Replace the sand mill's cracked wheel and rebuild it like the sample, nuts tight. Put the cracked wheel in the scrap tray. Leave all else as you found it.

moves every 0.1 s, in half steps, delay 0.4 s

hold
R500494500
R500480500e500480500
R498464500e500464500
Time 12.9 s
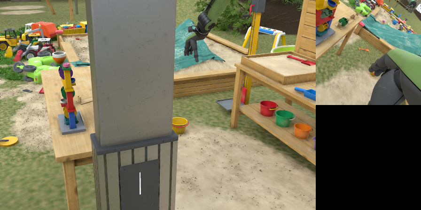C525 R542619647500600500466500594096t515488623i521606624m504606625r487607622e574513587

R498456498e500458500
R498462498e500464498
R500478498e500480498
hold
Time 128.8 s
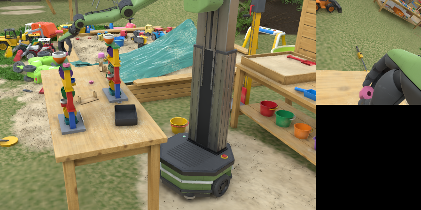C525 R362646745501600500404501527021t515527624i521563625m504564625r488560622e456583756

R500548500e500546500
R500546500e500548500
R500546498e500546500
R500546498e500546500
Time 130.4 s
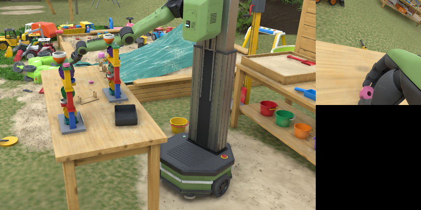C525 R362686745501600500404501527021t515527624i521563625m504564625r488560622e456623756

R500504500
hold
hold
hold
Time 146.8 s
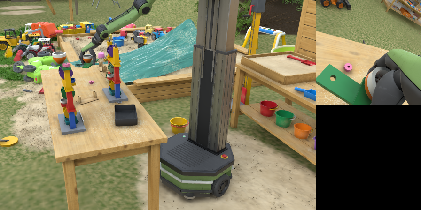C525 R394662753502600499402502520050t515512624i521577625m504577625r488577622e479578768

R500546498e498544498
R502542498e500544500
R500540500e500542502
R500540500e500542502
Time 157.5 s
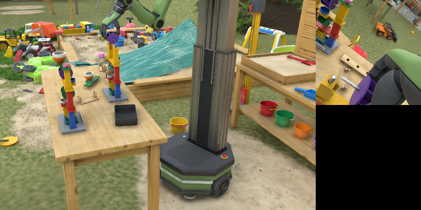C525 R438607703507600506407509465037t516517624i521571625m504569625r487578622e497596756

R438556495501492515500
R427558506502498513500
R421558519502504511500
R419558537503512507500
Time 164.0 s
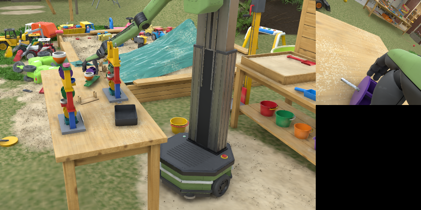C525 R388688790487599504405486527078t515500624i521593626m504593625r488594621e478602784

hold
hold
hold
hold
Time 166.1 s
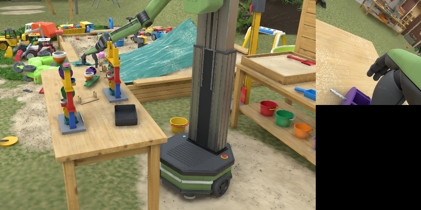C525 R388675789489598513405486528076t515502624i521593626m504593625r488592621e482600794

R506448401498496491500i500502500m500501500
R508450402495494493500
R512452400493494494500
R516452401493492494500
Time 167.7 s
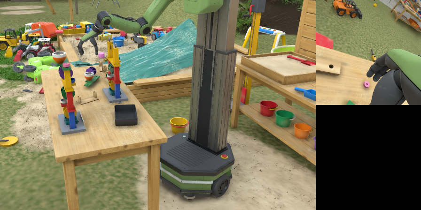C525 R405634718504600501400503506073t515503625i521591625m504591625r488591621e481608763

R591458472498474498500
R595456483502470500500
R587452493503468507500
R569456500502472509500
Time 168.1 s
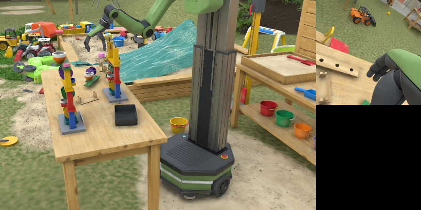C525 R419625706506600499401506491073t515503625i521591625m504591625r488591621e486611757

R540486502501480506500
R516520501499490504500
R502544498
R500552500
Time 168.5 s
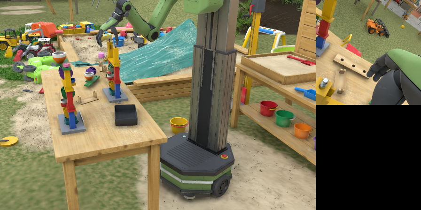C525 R437615704503600500404503471073t515503625i521591625m504591625r488591621e493615755

R500552500498500498500
R500544500498500500500
R500526498
hold
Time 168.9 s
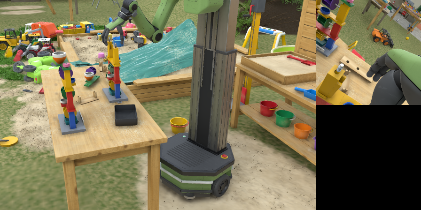C525 R440619704500600500407500464073t515503625i521591625m504591625r488591621e499617759

R500500500
hold
hold
R500508500e500510500
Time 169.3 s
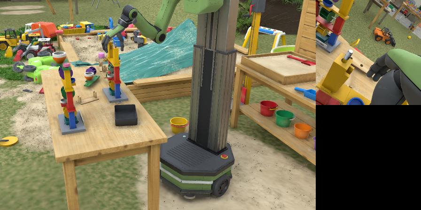C525 R441627704501600499407500464073t515503625i521591625m504591625r488591621e502618762

R500522500e500522500
R500530500e500530500
R500524500e498526498
hold
hold
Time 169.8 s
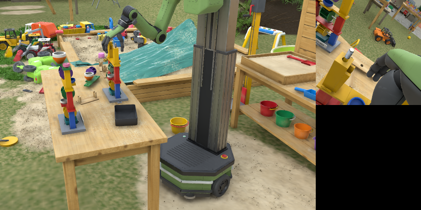C525 R441629704501600499407500464073t515503625i521591625m504591625r488591621e502620762

hold
hold
R500514500
R500526500
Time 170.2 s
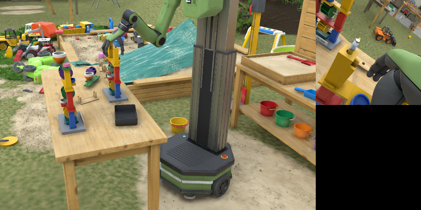C525 R440632704501600499407500464073t515503625i521591625m504591625r488591621e502624762

R502538500498500498500
R502542500
R500540500498500500500
R500530500498500500500
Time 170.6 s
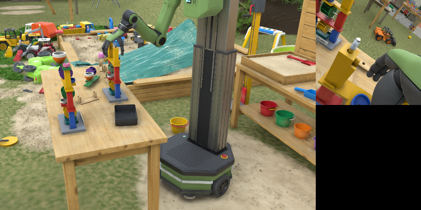C525 R440635704501600499407500464073t515503625i521591625m504591625r488591621e503624763

R500516500
hold
hold
Rt500502500i500496500m500496500r500495500
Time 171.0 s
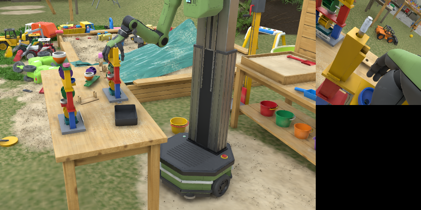C525 R441642704502600498407501464073t515503625i521591625m504591625r488591621e506625765

R500498500t500510500i500488500m500488500r500487500
Ri500488500m500488500r500487500
Rt500510500i500488500m500488500r500490500
Rt500497500i500495500m500495500
Rt500502500i500499500m500500499r499500500
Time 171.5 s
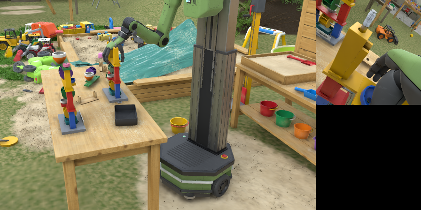C525 R441643704502600498407501464065t515506625i521586625m504586625r488585621e506625765

Rt500512498i500496499m500500499r500499500
Rt501522497i500492499m500497499
Rt501522497i500490498m500495499r500497500
Rt501522497i500486498m500492499
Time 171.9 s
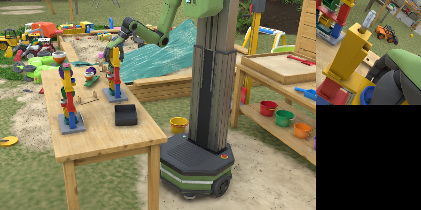C525 R440643704502600498407501464054t515508625i521578626m504578625r488577621e506625765

Rt501522497r500496499
hold
Ri499487498
hold
R500498500
R500492500e500492500
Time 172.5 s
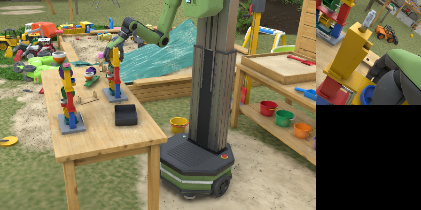C525 R441643704502600498407501464050t515512624i521577625m504577625r487577621e506625765

R500478500e500480500
R500464500e500464500
R500452500e498456500
R500442500e496452497
R500444500e496454497
R500448500e496456499
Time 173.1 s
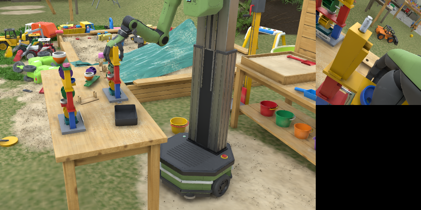C525 R441639704502600498407501464050t515512624i521577625m504577625r487577621e506621765

R500456502e500456500
R500454502e500456502
R500456502e500456502
R500454500e500456500
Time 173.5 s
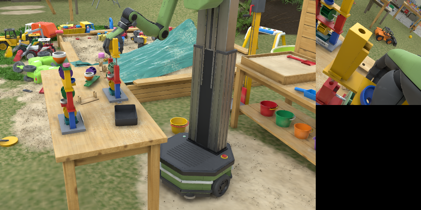C525 R441628704502600498407501464050t515512624i521577625m504577625r487577621e506612764

R500454500e500456500
R500454500e500456500
R500456500e500456500
R500462500e504456503
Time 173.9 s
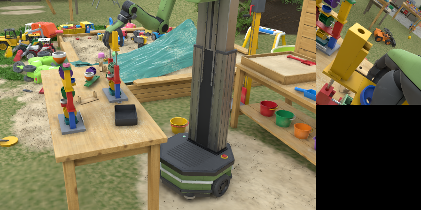C525 R441619704502600498407501464050t515512624i521577625m504577625r487577621e506602765

R500474500e505464505
Rt500523496
hold
hold
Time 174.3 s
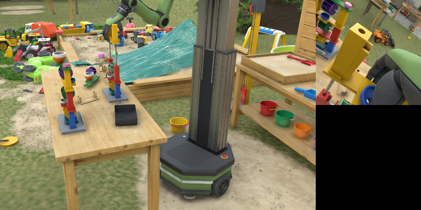C525 R441610704502600498407501464050t516512624i521577625m504577625r487577621e506593765

hold
hold
R486496499500502502500
R468494498500506502500
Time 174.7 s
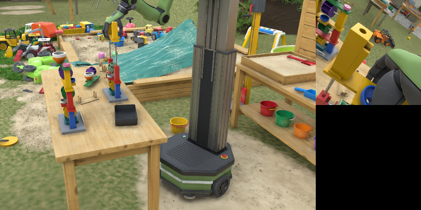C525 R441609704502600498407501464050t516512624i521577625m504577625r487577621e506591765

R447496497502510502500
R431498498502512502500
R412500500502516502500
R401504504502520502500
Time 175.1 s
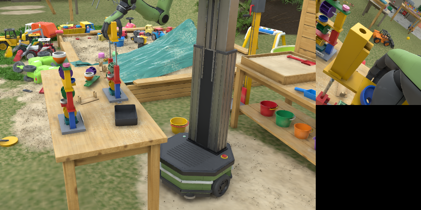C525 R438608704501600497406500466050t516512624i521577625m504577625r487577621e504590764

R395508513502522500500
R393512523502524500500t499523497i500487498
R395512534500524500500
R397512542500526502500
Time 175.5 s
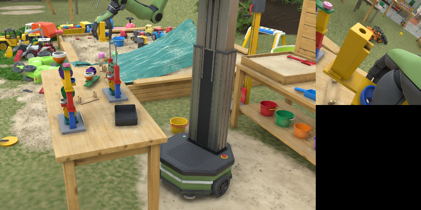C525 R421609704500600498403500476050t516512624i521577625m504577625r487577621e493586761

R402510551500526502500
R406506560502526502500
R412504570502526500500
R417502575502526500500
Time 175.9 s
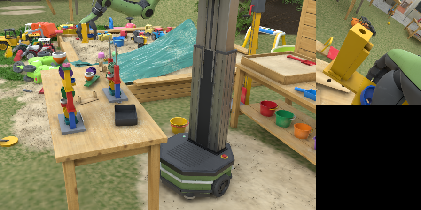C525 R399612709501600499400501494050t515512625i521577625m504577625r487577621e480578757

R422498580500526502500
R428494583500524502500
R437492581500522502500
R446492573500518502500
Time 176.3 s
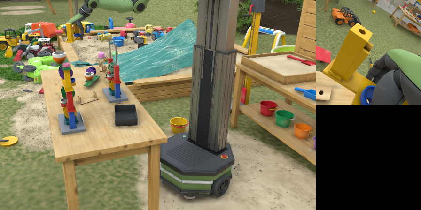C525 R380613722501600499401501512050t515512625i521577625m504577625r487577621e469569757

R461492559500514502500
R475492544498510502500
R489494524500506502500
R498498508500502500500
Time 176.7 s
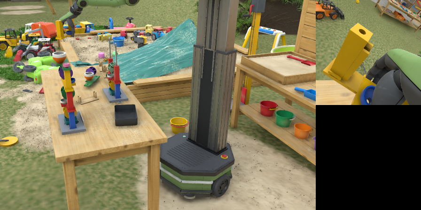C525 R367613738500600499404501528050t515512625i521577625m504577625r487577621e460558757

R502498500
hold
hold
hold
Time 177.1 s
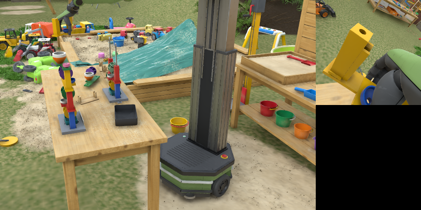C525 R363612744500600498405501532050t515512625i521577625m504577625r487577621e458555758

R502500500
R500506500e500508500
R500514500e500516500
R500522500e500526500
R500528500t501523496r500497500e500532502
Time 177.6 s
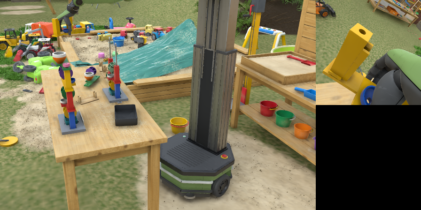C525 R363612744500600498405501532050t515512625i521577625m504577625r487577621e458555758

R500536500e500540500
R500544500e500544500
R500550498e500546498
R500556498e500546498
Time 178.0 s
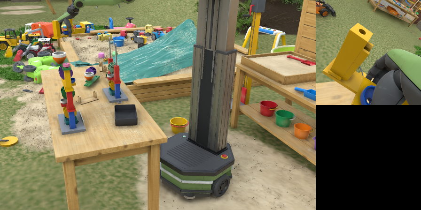C525 R363617744500600498405501532050t515512625i521577625m504577625r487577621e458559758

R500554498e500546498
R500546500e502548500
R500544500e502548502
R502544500e502548502
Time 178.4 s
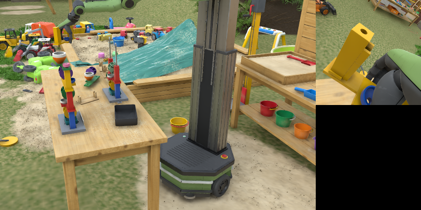C525 R363628744500600498405501532050t515512624i521577625m504577625r487577622e457569757

R502546498e500546500
R500544498e500544500
R500546500e500544500
R500546500e500544500
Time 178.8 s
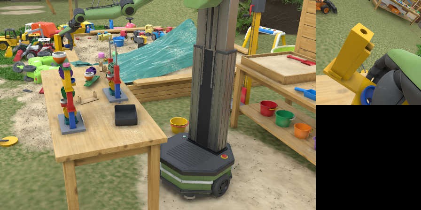C525 R363638744500600498405501532050t515512624i521577625m504577625r487577622e458579758

R500542500e500546500
R500542498e500546500
R500544500e500546500
R500546500e500546500
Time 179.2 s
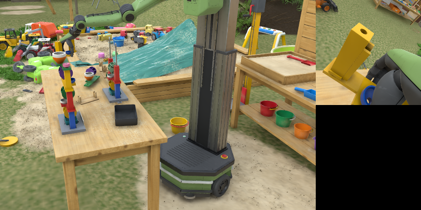C525 R363648744500600498405501532050t515512624i521577625m504577625r487577622e458588757

R500546500e500546500
R500546500e500548500
R500544500e502548500
R500546498e500548500
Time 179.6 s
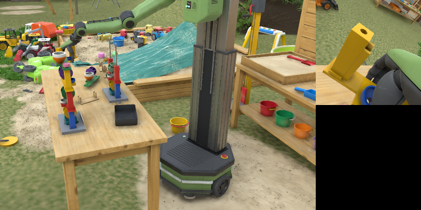C525 R363657744500600498405501532050t515512624i521577625m504577625r487577622e457598757

R500546498e500548500
R500546498e500548500
R500544500e502548502
R500546500e502548502
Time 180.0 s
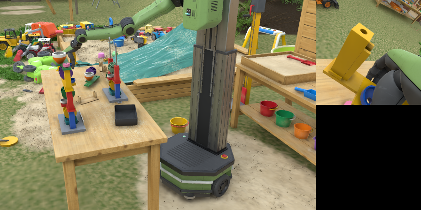C525 R363667744500600498405501532050t515512624i521577625m504577625r487577622e457608757

R500546500e500548500
R500546500e500548500
R500544500e502548500
R502540500t502523497r500496499e502548502
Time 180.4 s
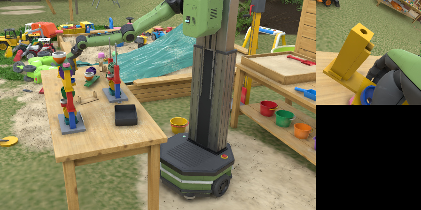C525 R363677744500600498405501532050t515512624i521577625m504577625r487577622e458618757

R500534500e502546502
R500526500e502536502
R500518498e500524502
R502508500
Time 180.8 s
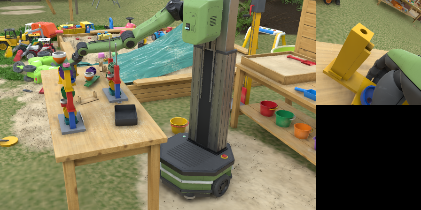C525 R363687744500600498405501532050t515512624i521577625m504577625r487577622e458628758

hold
hold
hold
R500502500t500519498i500490499m501495499r500498500
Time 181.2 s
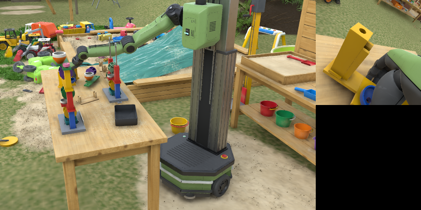C525 R363691744500600498405501532050t516512625i521577625m504577625r487577621e458634758

Rt500507500i500496500m500498500r500499500
Rt500499500i500501500m500501500r500501500
Rt500498500i500502500m500502500r500502500
Rt500497500i500503500m500503500r500504500
Rt500497500i500504500m500504500r500504500
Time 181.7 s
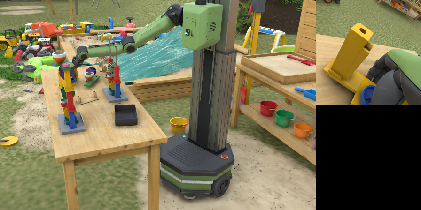C525 R363691744500600498405501532051t516511625i521577625m504577625r487577621e458634758

Rt500492500i500511500m500511500r500512500
Rt499495500m500510500
hold
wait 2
Rr501501500
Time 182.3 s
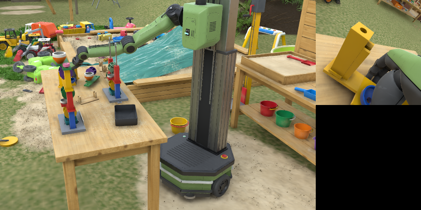C525 R363691744500600498405501532068t516504625i521587626m504586625r487586622e458634758

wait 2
R500498500
R500490500e500492500
R500478500e500480500
R500464500e502466500
R502454500e502460502
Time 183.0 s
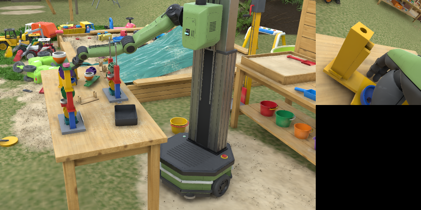C525 R363691744500600498405501532073t515502625i521590626m504590625r488591621e458634758

R502446500e502456502
R502446500e502454502
R500446500e500454502
R500452500e500454500
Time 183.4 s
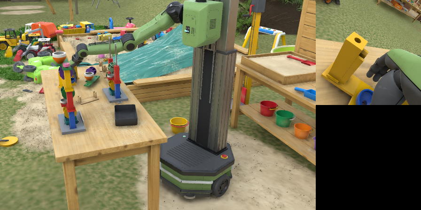C525 R363684744500600498405500532073t515502625i521590626m504590625r488591621e458627758

R500456500e500456500
R500456500e500456500
R502456500e500458500
R502456500e500456500
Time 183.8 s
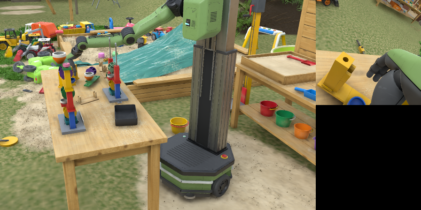C525 R363673744500600498405500533073t515502625i521590626m504590625r488591621e458618758

R502454500e500454500
R500452500e500454500
R500456500e500456500
R500456500e500456500
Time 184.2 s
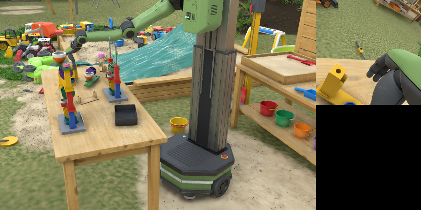C525 R363664744500600498405500533073t515502625i521590626m504590625r488591621e458608758

R500456500e500456500
R500454500e500456500
R502462500e500456498
R502474500e500462498
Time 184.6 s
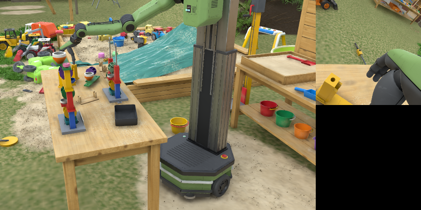C525 R363656744500600498405500533073t515502625i521590626m504590625r488591621e458601758

R500488498e500478498
hold
hold
R500498500
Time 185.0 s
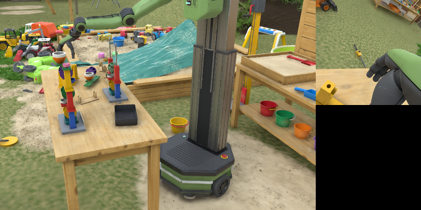C525 R363647744500600498405501532073t515502625i521590626m504590625r488591621e458590758

hold
Rt500498500i500503500m500503500r500503500
R507496493500498498500
R516496481503496496500
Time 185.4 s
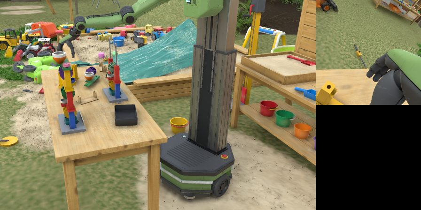C525 R363647744500600498405501532073t515502625i521590626m504590625r488591621e458589758

R532492464505490495500
R546488452508486491500
R561482441508484491500
R572478435508482491500
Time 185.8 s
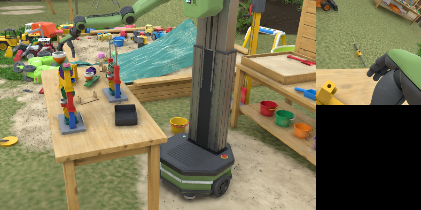C525 R365646743501600499405501531077t515501625i521593626m504593625r488594621e458590758

R581478433506480491500
R585474434506478491500
R586472438504478493500
R588472440501478494500
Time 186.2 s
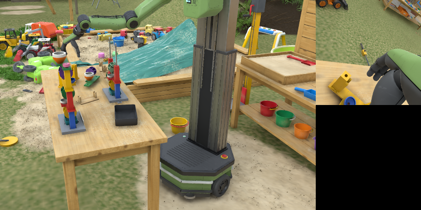C525 R377643732506600504402505521077t515500625i521593626m504593625r488594621e464598758

R591472443499478494500
R592468447499478496500
R594466452499478496500
R595466454497478495500
